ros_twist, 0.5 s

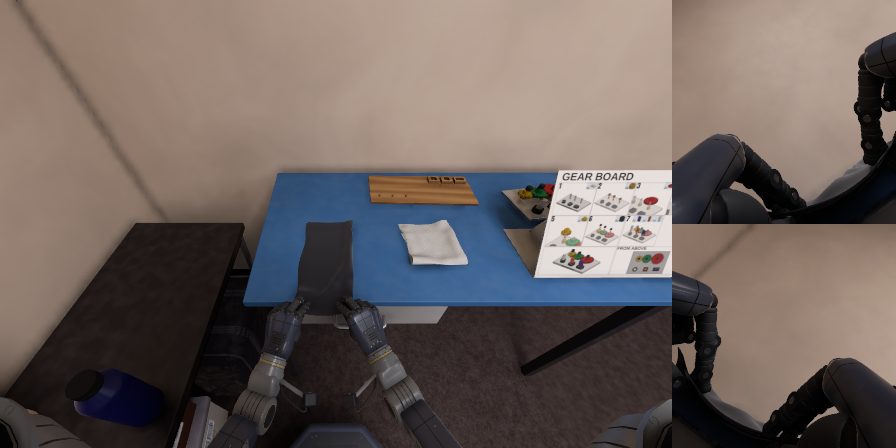R 426 -17 847, 80 42 -43, 38 20 90, 0, tips 15 36 125, 24 50 126, 5 52 127, -9 40 59, -21 40 53. L 425 87 848, 87 -25 -43, -42 12 -90, 0, tips 15 -37 125, 25 -49 125, 7 -52 127, -10 -40 59, -21 -40 53. Base. Head 0 46. Camera 111 0 1478, 70 0 -72, 0 -100 0

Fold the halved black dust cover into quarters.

right_twist: {linear: {x: 0.027, y: -0.001, z: 0.052}, angular: {x: 0.01, y: 0.22, z: -0.07}}
right_gripper: {position: 0.000}
right_thumb: {thumb_x: 0.000, thumb_y: 0.000, thumb_z: 0.000}
right_index: {index_x: 0.000, index_y: 0.000, index_z: 0.000}
right_middle: {middle_x: 0.000, middle_y: 0.000, middle_z: 0.000}
right_ring: {ring_x: -0.001, ring_y: 0.005, ring_z: -0.005}
right_little: {little_x: -0.001, little_y: 0.002, little_z: -0.002}
left_twist: {linear: {x: 0.029, y: 0.000, z: 0.055}, angular: {x: -0.01, y: 0.22, z: 0.01}}
left_gripper: {position: 0.000}
left_thumb: {thumb_x: 0.000, thumb_y: 0.001, thumb_z: 0.002}
left_index: {index_x: 0.000, index_y: 0.000, index_z: 0.000}
left_middle: {middle_x: 0.000, middle_y: 0.000, middle_z: 0.000}
left_ring: {ring_x: 0.000, ring_y: -0.003, ring_z: -0.004}
left_little: {little_x: -0.001, little_y: -0.003, little_z: -0.004}
cmd_vel: {linear: {x: 0.000, y: 0.000}, angular: {z: 0.000}}
head: {pan: 0.00, tilt: 0.00}
